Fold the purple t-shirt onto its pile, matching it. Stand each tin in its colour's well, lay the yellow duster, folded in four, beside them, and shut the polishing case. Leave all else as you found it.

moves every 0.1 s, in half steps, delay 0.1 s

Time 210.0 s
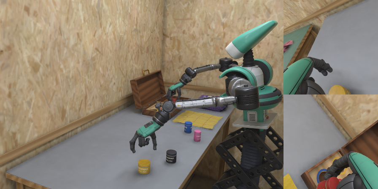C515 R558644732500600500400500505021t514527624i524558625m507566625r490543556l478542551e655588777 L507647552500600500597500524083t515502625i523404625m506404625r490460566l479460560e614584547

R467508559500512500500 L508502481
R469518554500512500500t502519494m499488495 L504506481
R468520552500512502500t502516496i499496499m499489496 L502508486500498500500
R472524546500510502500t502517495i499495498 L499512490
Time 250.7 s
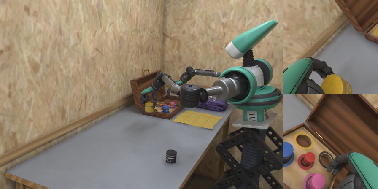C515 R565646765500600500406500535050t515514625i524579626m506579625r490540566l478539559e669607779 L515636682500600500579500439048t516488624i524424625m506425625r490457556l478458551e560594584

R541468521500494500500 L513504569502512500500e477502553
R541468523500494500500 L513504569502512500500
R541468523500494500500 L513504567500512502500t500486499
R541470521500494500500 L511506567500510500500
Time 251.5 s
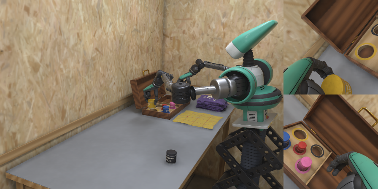C515 R582633774499600500404499527050t515514625i524579626m506579625r490540566l478539559e687601783 L520639711500600500568500427049t515488624i524424625m506425625r490457556l478458551e553597607

R551476518500492500500 L513512567500508500500
R553480519500492500500 L513514567500508500500e498502561
R555482519500490500500 L511516567502508500500e501500558
R555482519500490498500 L511514567502508502500
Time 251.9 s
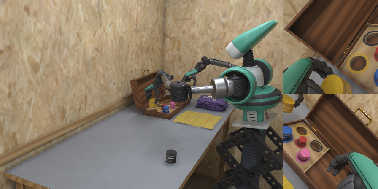C515 R592629778499600500402499521050t515514625i524579626m506579625r490540566l478539559e698597783 L522642725500600500563500422049t515488624i524424625m506425625r490457556l478458551e552598620

R557482519500490498500 L510516565500508502500
R559484517498492500500 L512520563500508500500
R558486515500492500500 L510522561502508500500
R558488515500492500500 L509522555502506502500
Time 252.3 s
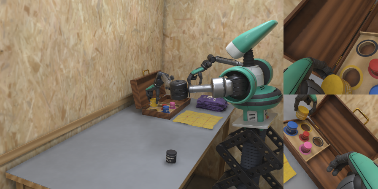C515 R604625782499600500401499514050t515514625i524579626m506579625r490540566l478539559e711592780 L525646739500600500558500419049t515488624i524424625m506425625r490457556l478458551e553599633

R554492511500492500500 L506524548500504502500
R545496508500494498500 L505522536500504500500
R533498504500496498500 L501518522
R518498502 L500510512
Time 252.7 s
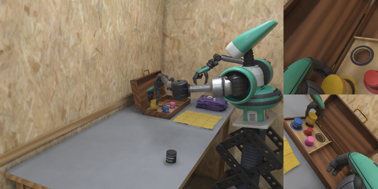C515 R615624784499600500400499509050t515514625i524579626m506579625r490540566l478539559e721588775 L526651748500600500556500417049t515488624i524424625m506425625r490457556l478458551e557602643

hold
R502500500
hold
hold
L500500500
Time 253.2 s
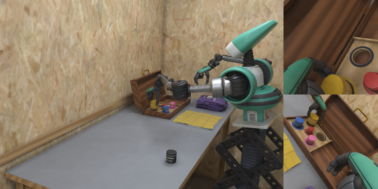C515 R616624784500600500400500509050t515514625i524579626m506579625r490540566l478539559e724587774 L526652749500600500556500417049t515488624i524424625m506425625r490457556l478458551e557602645

L498502500
L496504501
L496504501
L496502502
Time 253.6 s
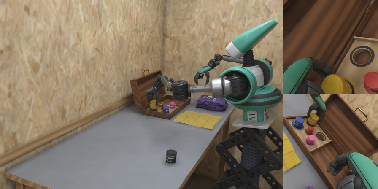C515 R616624784500600500400500509050t515514625i524579626m506579625r490540566l478539559e724587774 L525653749500600500556500417049t515488624i524424625m506425625r490457556l478458551e557603645

L496502502
L498504502
L500506500
L500506500
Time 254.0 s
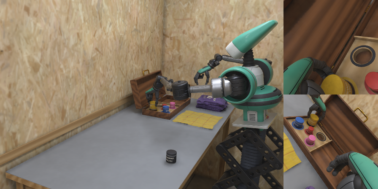C515 R616624784500600500400500509050t515514625i524579626m506579625r490540566l478539559e724587774 L524654749500600500556500417049t515488624i524424625m506425625r490457556l478458551e558603646

L500508500
L500508500
L500508500
L500508500
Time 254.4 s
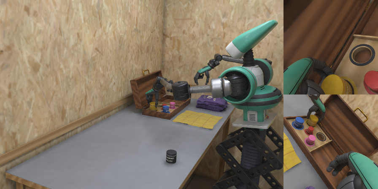C515 R616624784500600500400500509050t515514625i524579626m506579625r490540566l478539559e724587774 L524656749500600500556500417049t515488624i524424625m506425625r490457556l478458551e558604646

L502508500
L502508500
L500506500
L500506498
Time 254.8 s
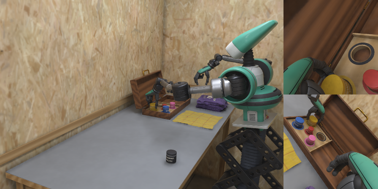C515 R616624784500600500400500509050t515514625i524579626m506579625r490540566l478539559e724587774 L524658749500600500556500417049t515488624i524424625m506425625r490457556l478458551e558605646

L500508498
L500508500
L500508500
L500506500
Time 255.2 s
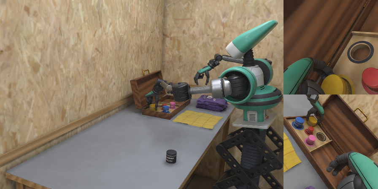C515 R616624784500600500400500509050t515514625i524579626m506579625r490540566l478539559e724587774 L524660749500600500555500417049t515488624i524424625m506425625r490457556l478458551e559606646

L500508498
L500508500
L500508500
L502506500
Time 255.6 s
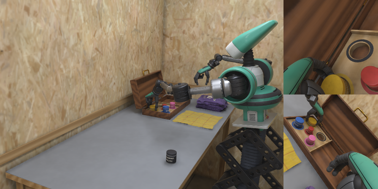C515 R616624784500600500400500509050t515514625i524579626m506579625r490540566l478539559e724587774 L524662749500600500556500417049t515488624i524424625m506425625r490457556l478458551e559606647

L502510500e500498498
L500498500
hold
hold
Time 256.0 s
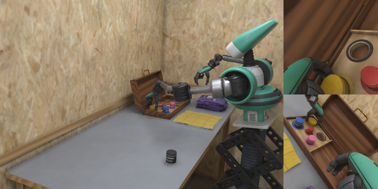C515 R616624784500600500400500509050t515514625i524579626m506579625r490540566l478539559e724587774 L524662749500600500556500417048t515488624i524424625m506425625r490457556l478458551e559606647

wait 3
L500500500t501489499i500506499m499505499
Lt500496500i500502500m500502500
L502500498t500501500i500499500m500499500
Lt500501500i500499500
Lt500502500i500498500m500498500
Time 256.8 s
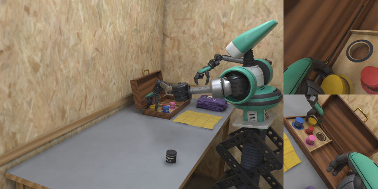C515 R616624784500600500400500509050t515514625i524579626m506579625r490540566l478539559e724587774 L524662749500600500556500417051t515489625i524422625m506424625r490457556l478458551e559606647

L500500500t500502500i500498500m500498500
Lt500505500i500494500m500494500r500500501l500500501
Lt500502500m500493500r500500503
Lt501500500i499496500r500501503l501502505
Lt500498500r500502507l500501503
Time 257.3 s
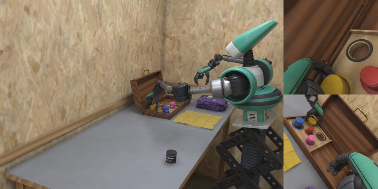C515 R616624784500600500400500509050t515514625i524579626m506579625r490540566l478539559e724587774 L524662749500600500556500417059t515493625i524418625m506420625r490458557l478458552e559606647

Ll501502505
Lr500500504l500501504
L500498500r500500502l501501504
L500490500r500500502l500500502
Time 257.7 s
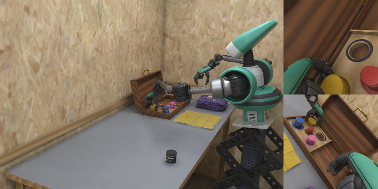C515 R616624784500600500400500509050t515514625i524579626m506579625r490540566l478539559e724587774 L524662749500600500556500417060t515491625i523416625m506416625r490459564l479461557e559606647

L502478498
L503460490
L505446479500498500500
L507434463500494500500
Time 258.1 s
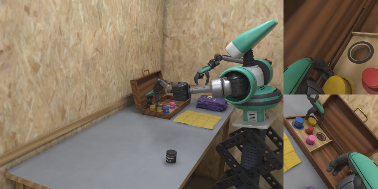C515 R616624784500600500400500509050t515514625i524579626m506579625r490540566l478539559e724587774 L525658749500600500556500417060t515491625i523416625m506416625r490459566l478461559e558604645

L510430448500492500500t500502500i500497500m500497500
L509438432500490500500t500507500i500492500m500492500
L510452422500490500500
L505466413498488500500
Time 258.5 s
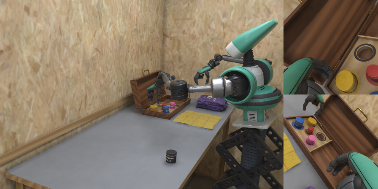C515 R616624784500600500400500509050t515514625i524579626m506579625r490540566l478539559e724587774 L526646741499600501559501419063t515492625i523414625m506414625r490459566l478461559e554600634

L502478407498486498500
L500488403500484498500
L499494399500484498500
L499496397498484498500
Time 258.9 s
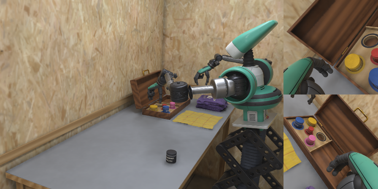C515 R616624784500600500400500509050t515514625i524579626m506579625r490540566l478539559e724587774 L527639723499600501566501425075t515498625i523408625m506408625r490459566l478461559e552598616

L499496397498484498500
L497496400498484498500e521484413
L497496400500484498500
L497496400500484498500
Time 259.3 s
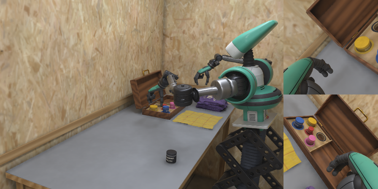C515 R616624784500600500400500509050t515514625i524579626m506579625r490540566l478539559e724587774 L526638699499600501575501434075t515498625i523408625m506408625r490459566l478461559e555597598

L499498397498486498500
L497496400498484500500
L497496400498484500500
L499496399500484500500
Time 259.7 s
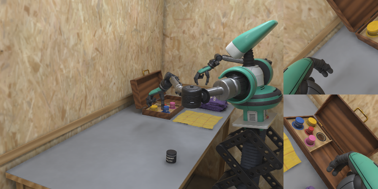C515 R616624784500600500400500509050t515514625i524579626m506579625r490540566l478539559e724587774 L526637679499600501582501443075t515498625i523408625m506408625r490459566l478461559e563594580

L499496399500486498500
L501498401500484498500
L503500401498484498500
L510504402498484500500
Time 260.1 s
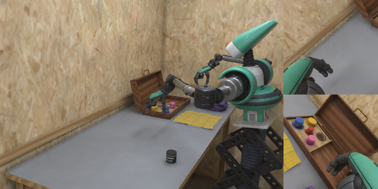C515 R616624784500600500400500509050t515514625i524579626m506579625r490540566l478539559e724587774 L525637658499600501588501453075t515498625i523408625m506408625r490459566l478461559e576589565

L512506402500486500500
L514508401500486500500e587480455
L514508401500486498500
L516508403500484498500
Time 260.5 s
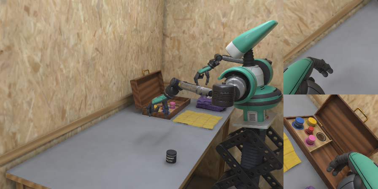C515 R616624784500600500400500509050t515514625i524579626m506579625r490540566l478539559e724587774 L527638637499600500593501463075t515498625i523408625m506408625r490459566l478461559e593584553

L516510401500484500500
L516510401500486500500
L516510401498486500500
L516510401498484500500
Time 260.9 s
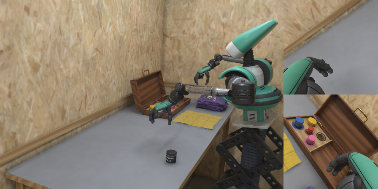C515 R616624784500600500400500509050t515514625i524579626m506579625r490540566l478539559e724587774 L530640619499600501596501472075t515498625i523408625m506408625r490459566l478461559e612579548

L516510403500484500500e575488501
L516510403500486498500e569492503
L516512403500486498500e563492506
L518516405500486500500e558490509
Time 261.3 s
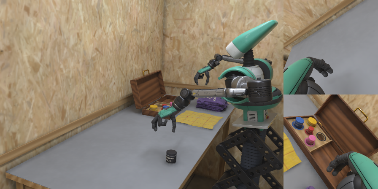C515 R616624784500600500400500509050t515514625i524579626m506579625r490540566l478539559e724587774 L534643596499600500599501483075t515498625i523408625m506408625r490459566l478461559e628576547

L523522410500486500500e554492509
L524528422500488500500
L524530436500488500500
L520526455498492500500
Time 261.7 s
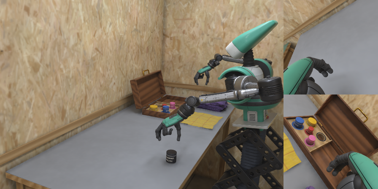C515 R616624784500600500400500509050t515514625i524579626m506579625r490540566l478539559e724587774 L537646580500600501600500492075t515498625i523408625m506408625r490459566l478461559e639574549

L515518472
L506508487500498500500
hold
hold
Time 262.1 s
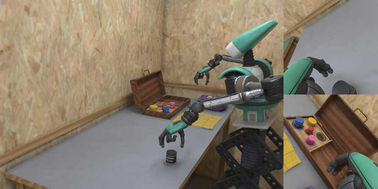C515 R616624784500600500400500509050t515514625i524579626m506579625r490540566l478539559e724587774 L541651571499600500600501497075t515498625i523408625m506408625r490459566l478461559e643574550

L500500502
Lt500498500i500502500m500502500
L500504500t500497500
L500508500t500499500
L498516502t500497500i500502500m500502500
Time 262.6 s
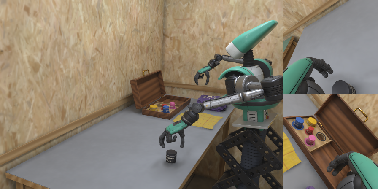C515 R616624784500600500400500509050t515514625i524579626m506579625r490540566l478539559e724587774 L541652571499600501600501497072t515496625i523410625m506410625r490459566l478461559e643574550

L498524502t500499500i500501500m500501500
L500532502t500500499
L500538500t500501500e489520493
L500536500e491522493
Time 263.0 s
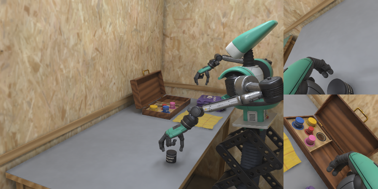C515 R616624784500600500400500509050t515514625i524579626m506579625r490540566l478539559e724587774 L541657572499600501600501497070t515495624i523411625m506411625r490459566l478461559e641575549

L500530500
L500522502
L500514500
L500506500
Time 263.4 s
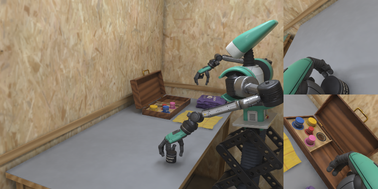C515 R616624784500600500400500509050t515514625i524579626m506579625r490540566l478539559e724587774 L541663572499600501600501497070t515496624i523411625m506411625r490459566l478461559e639579548

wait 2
Lt500498500i500502500m500502500
Lt500495500i500505500m500505500
hold
Lt500496500i500505500m500505500
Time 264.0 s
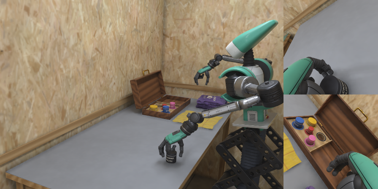C515 R616624784500600500400500509050t515514625i524579626m506579625r490540566l478539559e724587774 L541664572499600501600501497067t515494624i523413625m506413625r490459566l478461559e639579548

Lt500496500i500505500m500505500
Lt500496500i500505500m500505500
Lt500496500i500505500m500505500
Lt500496500i500505500m500505500
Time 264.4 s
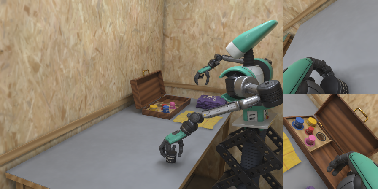C515 R616624784500600500400500509050t515514625i524579626m506579625r490540566l478539559e724587774 L541664572499600501600501497055t515489624i523419625m506419625r490459566l478461559e639579548

Lt500496500i500505500m500505500
Lt500496500i500505500m500505500
Lt500496500i500505500m500505500
Lt500499500i500501500m500501500
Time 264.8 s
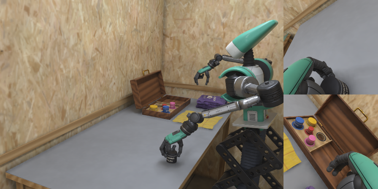C515 R616624784500600500400500509050t515514625i524579626m506579625r490540566l478539559e724587774 L541664572499600501600501497046t515486624i523424625m506424625r490459566l478461559e639579548

Lt500494499i500502499m500501499r500500499l500500499
Lt500489499i500503499m500503499r500500497l501500497
hold
Lt501489499i500506500m500506499r500500497
Lr500500497l501499498
Ll501500498
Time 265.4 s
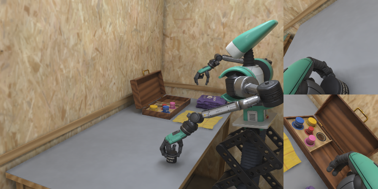C515 R616624784500600500400500509050t515514625i524579626m506579625r490540566l478539559e724587774 L541664572499600501600501497044t515484624i524425625m506425625r490459563l479461557e639579548

Lr500500497l500500498
Li499505499l500500498
Lr499500497l500500498
hold
Lr500499498l500499498
hold
